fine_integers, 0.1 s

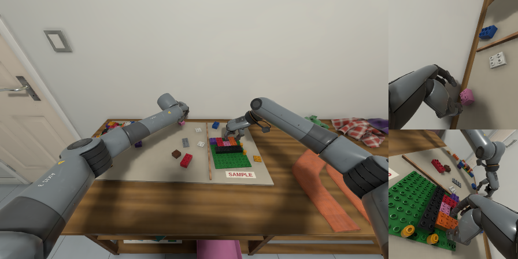R 669 -162 42, 13 1 -99, 12 99 2, 13, tips 15 26 123, 25 66 125, 6 45 64, -14 43 57. L 827 120 66, 36 21 -91, -80 58 -18, 26, tips 16 -17 124, 26 -76 124, 6 -44 75, -13 -40 66. Base. Head 3 38. Camera 135 5 506, 79 4 -61, 5 -100 0
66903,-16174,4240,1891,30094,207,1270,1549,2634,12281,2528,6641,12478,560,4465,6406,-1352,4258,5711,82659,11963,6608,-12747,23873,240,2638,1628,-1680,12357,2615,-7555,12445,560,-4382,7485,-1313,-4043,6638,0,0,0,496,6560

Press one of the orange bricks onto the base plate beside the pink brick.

66759,-16286,2541,1842,30180,145,45,2143,5542,11262,2226,3628,11180,560,4499,6372,-1348,4316,5644,82792,11928,6464,-12751,23888,259,2619,1638,-1688,12359,2569,-7564,12441,560,-4383,7496,-1331,-4027,6621,-2,0,-1,491,6560
